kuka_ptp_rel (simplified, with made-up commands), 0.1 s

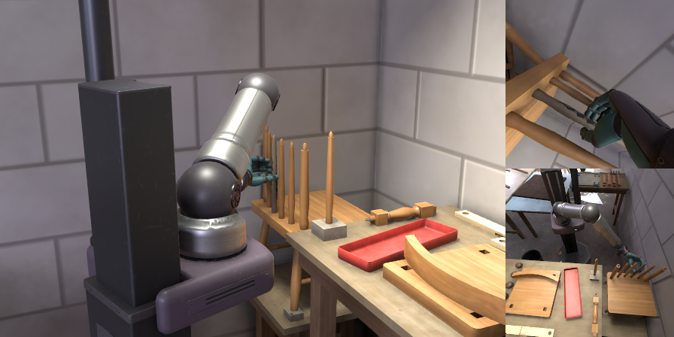R joints -32 67 24 82 -158 63 61, 624 445 91, 96 -25 -10, 25 97 0, 22, tips 15 29 124, 21 65 125, 4 65 126, -12 66 122, -28 68 110. Torso joints 632. Base. Camera -525 -822 595, 62 74 -27, 76 -65 -1

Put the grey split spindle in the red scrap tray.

GRIP(13.3)
SET_index({index_x 0.0, index_y -1.2, index_z 0.0})
SET_ring({ring_x 0.0, ring_y -1.2, ring_z 0.0})
SET_little({little_x 0.0, little_y -1.1, little_z 0.0})
